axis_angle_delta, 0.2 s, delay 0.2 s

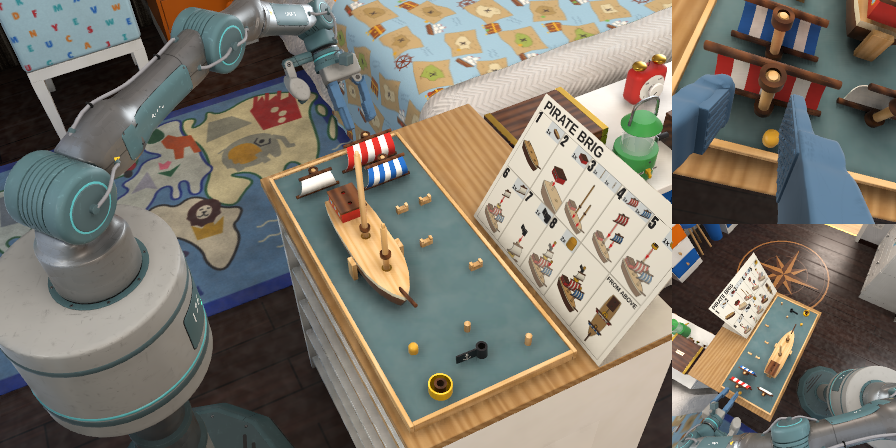R 524 440 108, 20 -68 -70, -96 -28 0, 36. Base. Camera 425 -875 1152, 2 70 -72, 99 -13 -10

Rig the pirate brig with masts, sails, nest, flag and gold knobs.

position: 0.6 -2.1 -2.0; rotation: 0.89 0.45 -0.03 0.4
base: 0.0 0.0 0.0
